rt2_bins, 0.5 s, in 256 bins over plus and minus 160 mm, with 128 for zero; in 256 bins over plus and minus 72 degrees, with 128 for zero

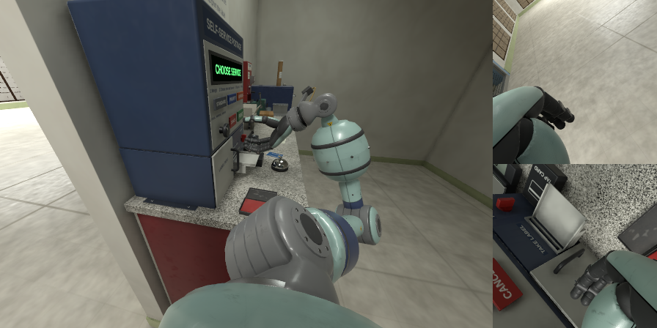R 163 -579 1166, 100 0 1, 1 -32 -95, 60, tips 15 9 124, 21 84 126, 4 85 125, -12 85 122. L 379 -57 1294, 0 0 -100, -100 0 0, 96, tips 15 12 123, 21 -106 124, 4 -106 125, -13 -107 122. Camera 66 -90 1309, 18 -87 -46, -98 -21 1

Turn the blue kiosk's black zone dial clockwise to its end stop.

0 157 139 133 128 128 129 116 128 133 128 128 126 128 128 126 128 128 123 128 128 128 128 128 128 128 0 128 128 128 128 128 128 128 128 128 128 128 128
